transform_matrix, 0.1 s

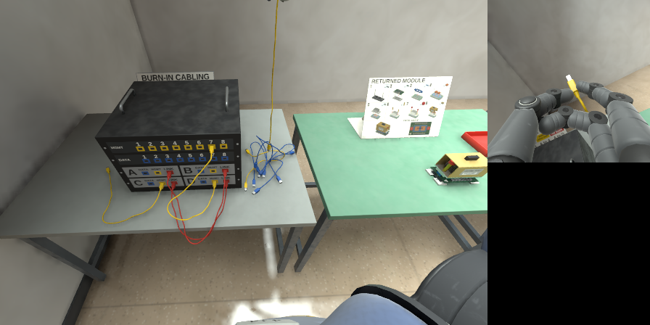R 878 -294 1497, 95 -25 -16, -30 -81 -50, 0, tips 0 -3 170, 15 22 178, -15 -24 119. Base. Head -14 46. Camera 134 -25 1573, 67 -16 -73, -24 -97 0
matrix: 0.009 -0.299 0.954 0.878 -0.526 -0.813 -0.250 -0.294 0.851 -0.499 -0.164 1.497; gripper: 0.000; thumb: 0.000 -0.003 0.170; index: 0.015 0.022 0.178; middle: -0.015 -0.024 0.119
base: 0.000 0.000 0.000
head: -0.239 0.806

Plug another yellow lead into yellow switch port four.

matrix: 0.009 -0.299 0.954 0.870 -0.525 -0.813 -0.250 -0.300 0.851 -0.499 -0.165 1.520; thumb: 0.000 0.013 0.161; index: 0.015 0.002 0.170; middle: -0.015 -0.025 0.119
head: -0.238 0.806
